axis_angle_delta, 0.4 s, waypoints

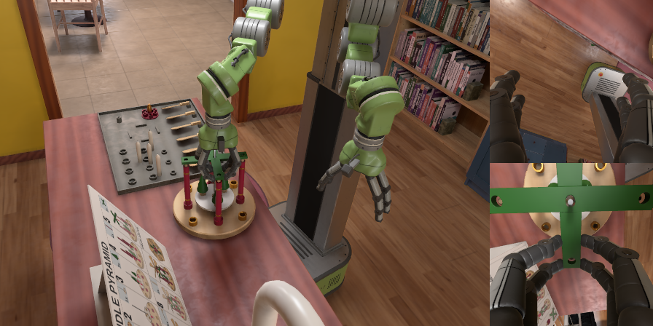R 522 221 196, -2 -1 -100, -93 38 1, 17, tips 18 -16 146, 18 17 146, -18 17 146, -18 -17 146. L 332 498 236, 0 0 -100, 27 -96 0, 126, tips 18 74 147, 18 -74 147, -18 -74 147, -18 74 147. Base. Camera 965 945 879, -47 -64 -61, -83 56 4

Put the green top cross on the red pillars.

right position: 0.0 0.0 -1.4; rotation: 0.30 -0.93 0.19 0.1; gripper: 0.3; thumb: 0.0 2.5 -1.3; index: 0.0 -3.8 -2.2; middle: 0.0 -3.6 -2.1; ring: 0.0 3.7 -2.1
left position: 0.0 0.0 0.2; rotation: 0.33 0.02 -0.94 0.5
base: 0.0 -0.1 0.0
